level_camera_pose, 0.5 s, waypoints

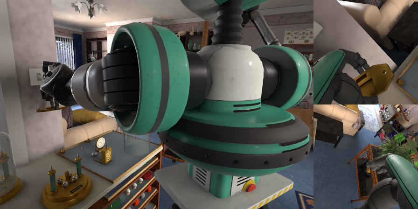R 352 -80 939, 1 100 0, -46 0 89, 96, tips 15 -12 123, 21 106 124, 4 106 125, -13 107 122, -28 104 102. L -509 222 857, 0 100 0, 63 0 -77, 53, tips 15 -13 124, 24 -81 125, 6 -81 125, -10 -42 56, -22 -41 51. Base. Camera 1332, 1 22 97, 100 -4 0
R588480485501600500454500589096t500500500i500500500m500500500r500500500l500500500 L373556464500600500563500423053t500500500i500500500m500500500r500500500l500500500 B500500500

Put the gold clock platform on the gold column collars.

R588480484501600500454500589096 L381561452499600499513499401038t501480497i499510499m500511498l501501501
